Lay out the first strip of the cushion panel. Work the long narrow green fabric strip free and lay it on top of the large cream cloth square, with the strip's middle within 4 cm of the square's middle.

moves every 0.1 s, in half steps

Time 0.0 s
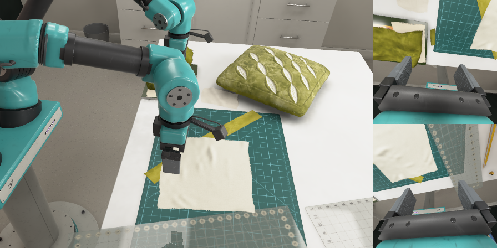C542 R500645387501600500486500401094 L499654504500600500486500401094

R500500500500500500492
R494510509500506500500
R485528522500514500483
R478544534500522500500
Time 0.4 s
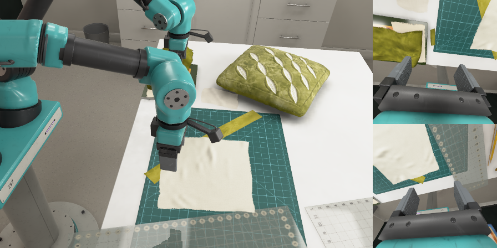C542 R497649391501600500479500402073 L499654504500600500486500401094

R469558544500530500482
R465566550500534500500
R464568552500534500482
R464568552499534502500
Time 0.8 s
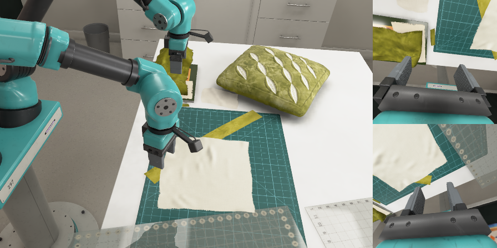C542 R490663402501600500455500411046 L499654504500600500486500401094

R464568552499534502483
R464568552500534500500
R465568550500534500489
R469558544502530501500
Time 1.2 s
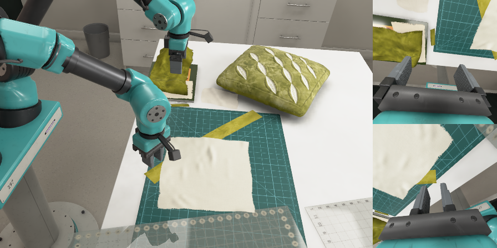C542 R482678413500600499434499425026 L499654504500600500486500401094

R475546535502524501500
R485530522500514500500
R494516509
R499506502
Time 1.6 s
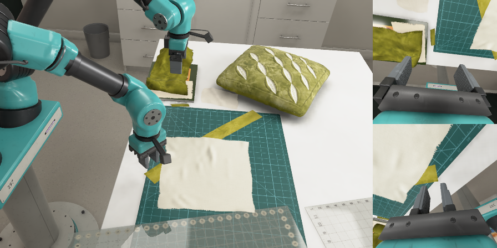C542 R480684417500600500427500431026 L499654504500600500486500401094

R500504500
hold
hold
R500502500
R501520498
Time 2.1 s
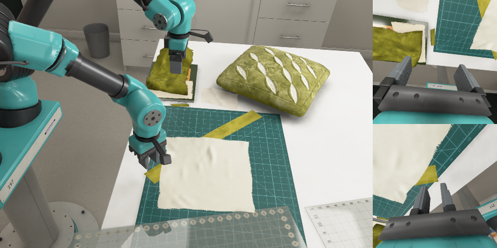C542 R480685417500600500427500431026 L499654504500600500486500401094

R499542497
R497554497
R497556497
R499546497
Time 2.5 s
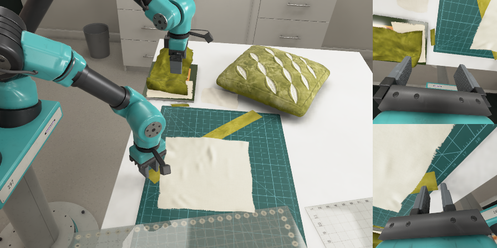C542 R479695417500600500427500431026 L499654504500600500486500401094

R501532498
R500526500
R500524500
R498518499
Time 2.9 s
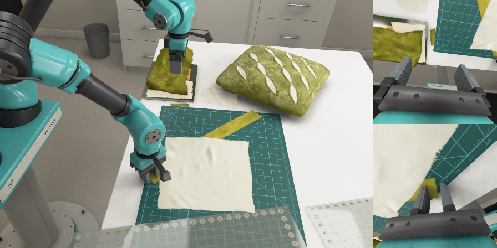C542 R480700416500600500427500431026 L499654504500600500486500401094

hold
hold
R498512499499500502474
R498508499
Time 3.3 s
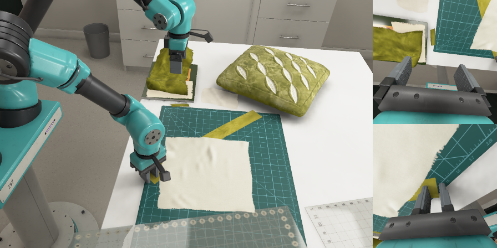C542 R480700417501600501428501431018 L499654504500600500486500401094

R498506499
hold
hold
hold
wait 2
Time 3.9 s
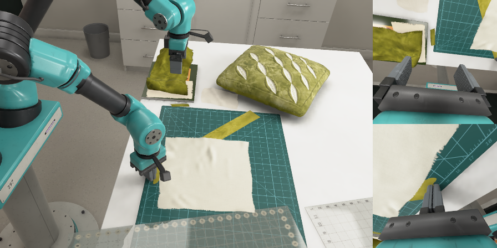C542 R480700416501600500427501431001 L499654504500600500486500401094

R489492491
R481476484
R475460477
R470454473
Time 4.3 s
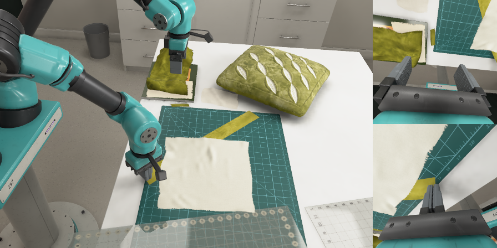C542 R477697414500600500427500431001 L499654504500600500486500401094

R472458474
R479470478
R487484488
R497494497
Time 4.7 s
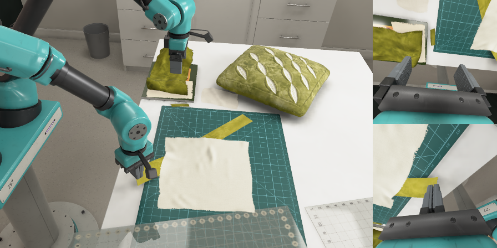C542 R471689409500600500427500431001 L499654504500600500486500401094

hold
hold
hold
R487484488
R476464475
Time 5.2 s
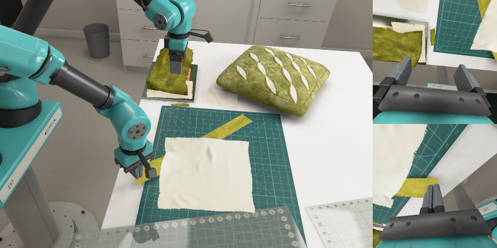C542 R470687408500600500427500431001 L499654504500600500486500401094

R463446464
R453436455
R449428451
R449426451
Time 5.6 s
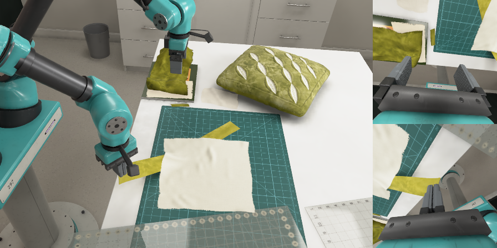C542 R460673398501600500427500431001 L499654504500600500486500401094

R453424451
R454422449
R460420449499498502500
R468416451499494502500
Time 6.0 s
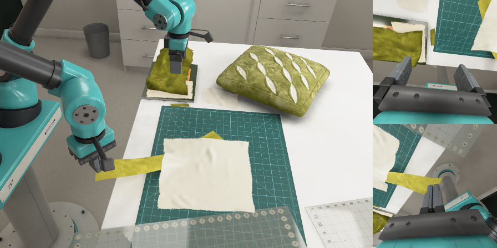C542 R451658389501600500428500431001 L499654504500600500486500401094

R476414452500490500500
R485412453500488500500
R497408454501486503500
R510410454499486502500
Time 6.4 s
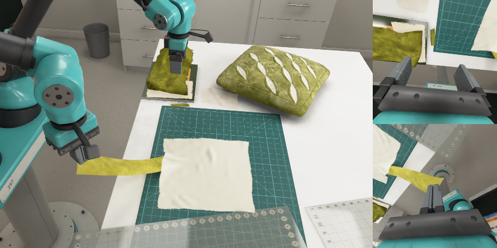C542 R447636377500600500434500425001 L499654504500600500486500401094

R528414453500484500500
R545420453500484500500
R563432456499486502500
R573440458499486502500
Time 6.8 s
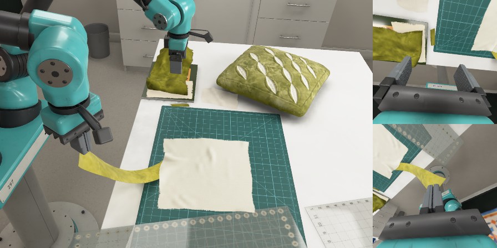C542 R455618366500600500443500418001 L499654504500600500486500401094

R582452462500486500500
R588456464500488500500
R589456467498488499500
R586452470499486497500
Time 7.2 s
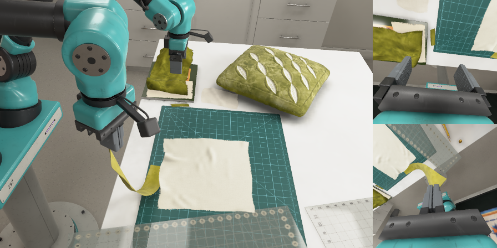C542 R473607358500600500452500412001 L499654504500600500486500401094

R576444477498490495500
R564438485496494490500
R542426498493498486500
R524424505493500484500
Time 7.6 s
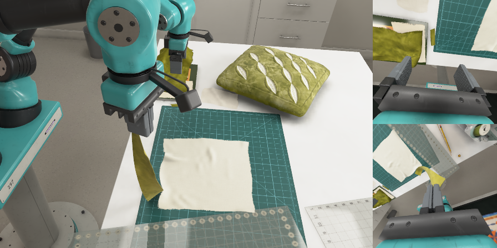C542 R486593355506600498456501410001 L499654504500600500486500401094

R513432510495500485500
R507448509496500490500
R504472506496500494500
R503492503499500497500
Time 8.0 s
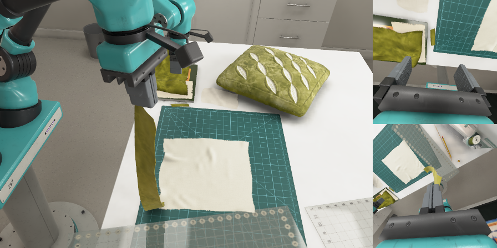C542 R488581356514599494457501410001 L499654504500600500486500401094

hold
hold
hold
R510512519
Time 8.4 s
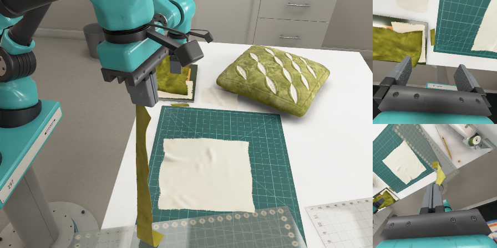C542 R488581356515599495457501410001 L499654504500600500486500401094

R521526539503500499500
R530538560503500497500
R536546571503500497500
R541548581504500495500
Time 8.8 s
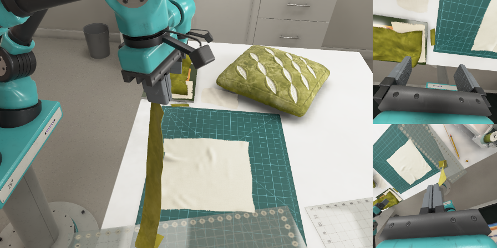C542 R494589368516599497457504410001 L499654504500600500486500401094

R541552579504500495500
R541550581504500495500
R542552582505500498500
R542550582505498498500
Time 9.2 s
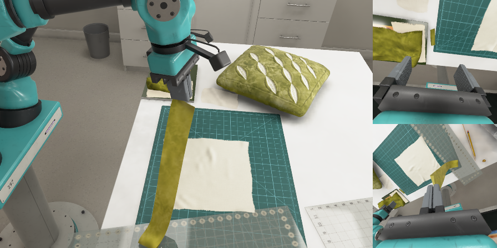C542 R503600386519598500457508410001 L499654504500600500486500401094

R543552580504498495500
R541554579504500495500
R540554578506500496500
R540558578
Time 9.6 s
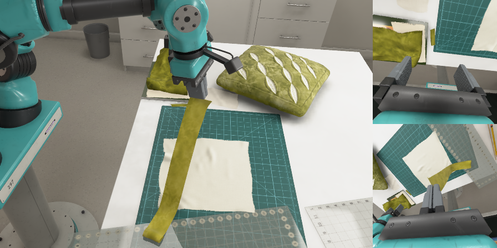C542 R513612404521598503458512410001 L499654504500600500486500401094

R538558578504500495500
R539562574504500495500
R537562573506500496500
R534564570506498496500
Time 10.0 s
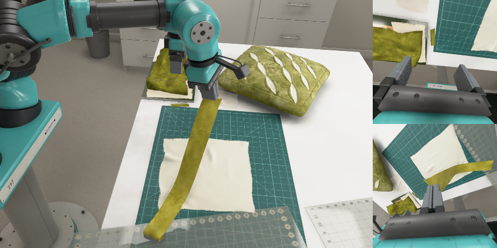C542 R521624419524597506458515411001 L499654504500600500486500401094

R531564567
R532566565503500497500
R533566563
R529568557503500497500
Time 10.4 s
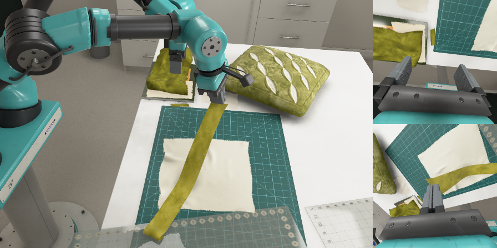C542 R529640435526596509459519411001 L499654504500600500486500401094

R529572557503500497500
R528570554503500497500
R525574555503498497500
R524576553503500497500
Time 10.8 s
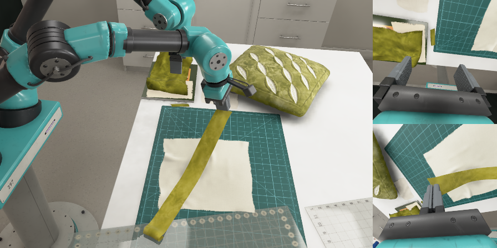C542 R535656447527595511460522411001 L499654504500600500486500401094

R525578551503500497500
R524576548503500497500
R524578548503500497500
R524578548
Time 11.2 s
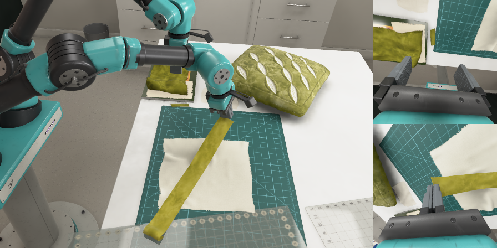C542 R541673459529595513460525412001 L499654504500600500486500401094

R524578548503500497500
R523578550504498495500
R522574548
R518560540501500496500
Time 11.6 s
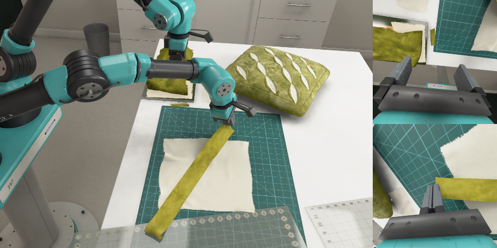C542 R546691469531594515461527412001 L499654504500600500486500401094

R515544528
R508524516
hold
hold
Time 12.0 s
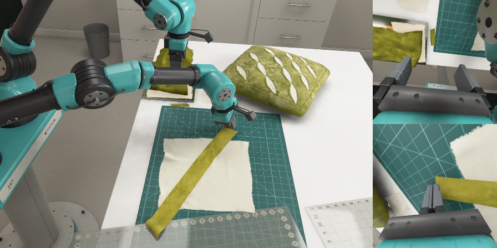C542 R548697473532593516461528412001 L499654504500600500486500401094

hold
R503498499503500499500
R513498501507504494500
R525496503511508489500
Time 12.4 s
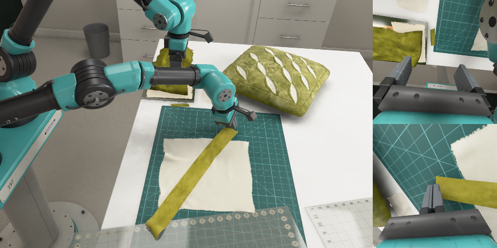C542 R549696473534592518461531414001 L499654504500600500486500401094

R530496506512510486500
R532496506512510486500
R530498506512510486500
R526498504512508487500
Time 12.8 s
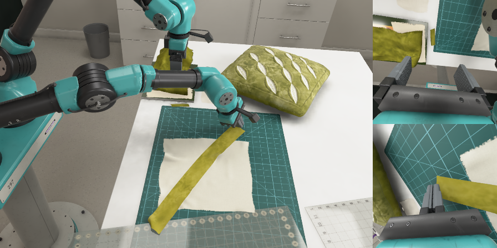C542 R555696475545586523458543420001 L499654504500600500486500401094

R516496502507504492500
hold
hold
hold
R500500500500500500540
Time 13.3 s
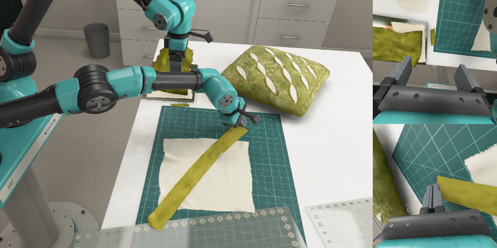C542 R557695475548584525458547422001 L499654504500600500486500401094

hold
hold
hold
hold
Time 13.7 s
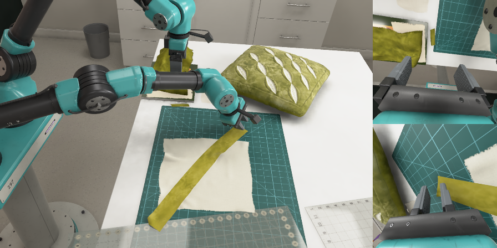C542 R557695475548584525458547422029 L499654504500600500486500401094

hold
hold
hold
R498496499
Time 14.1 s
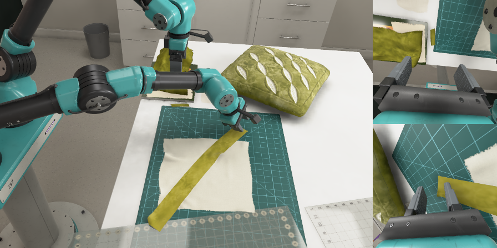C542 R557695475548584525458547422041 L499654504500600500486500401094

R493480495
R486458492
R477434488
R467422485
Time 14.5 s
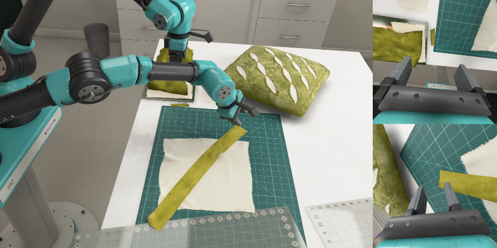C542 R553684473549584525458547422041 L499654504500600500486500401094

R456420476497500501500
R445426469496500505500
R434436465494502510500
R425446461490502515500
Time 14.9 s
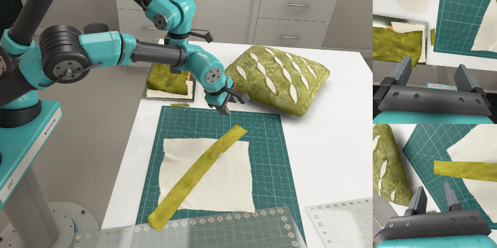C542 R540669466545587521455542421041 L499654504500600500486500401094

R422452458488500514500
R423458456488500514500
R421458455490502515500
R420458457490502515500
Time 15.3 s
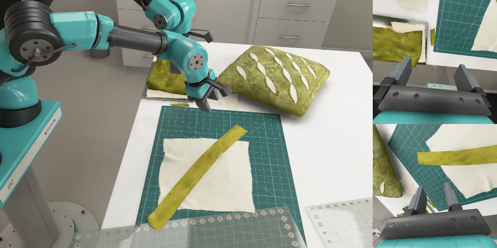C542 R523659457536592513451531418041 L499654504500600500486500401094

R420456457488500514500
R420456457488500514500
R422458458490502515500
R426460459490502515500
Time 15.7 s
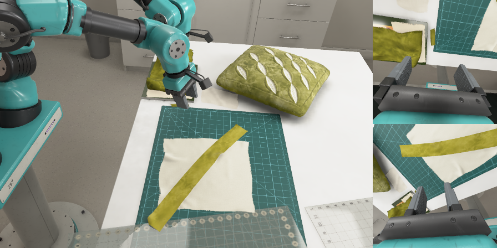C542 R505649447526596505448519417041 L499654504500600500486500401094

R440468467491500511500
R460478477494500509500
R479488487
R493496497499500504500
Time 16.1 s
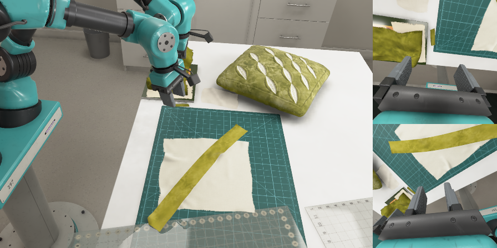C542 R498645443521598502447513416041 L499654504500600500486500401094

R500500500
hold
hold
hold
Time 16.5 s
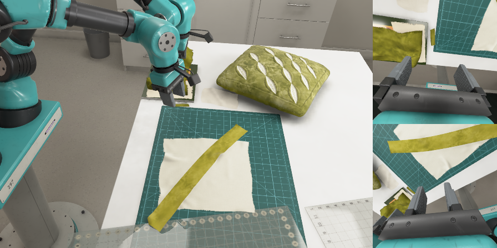C542 R498645443521598502447513416041 L499654504500600500486500401094

hold
hold
hold
hold
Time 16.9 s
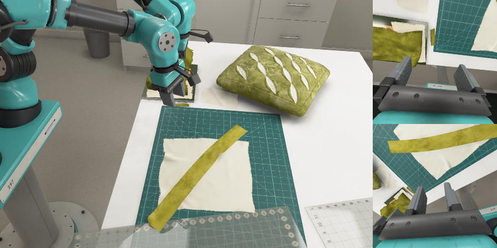C542 R498645443521598502447512416041 L499654504500600500486500401094

hold
hold
hold
hold
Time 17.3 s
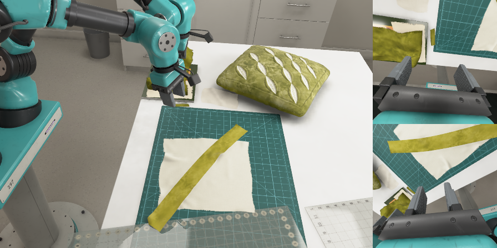C542 R498645443521598502447512416041 L499654504500600500486500401094

done
